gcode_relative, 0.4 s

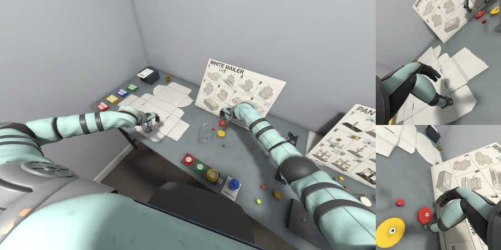R 598 -36 54, 0 0 -100, 83 56 0, 53, tips 13 6 105, 18 72 105, 3 71 105. L 410 317 103, 0 -1 -100, -100 10 0, 53, tips 12 -6 105, 18 -72 105, 3 -72 105. Base. Head 17 52. Camera 94 24 655, 55 18 -82, 29 -96 -2

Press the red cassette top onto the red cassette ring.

T1 G91 G1 X-0.5 Y0.4 Z-26.5 A0.0 B0.0 C0.0 S52.6
T2 G91 G1 X0.0 Y0.0 Z0.0 A0.0 B0.0 C0.0 S53.4
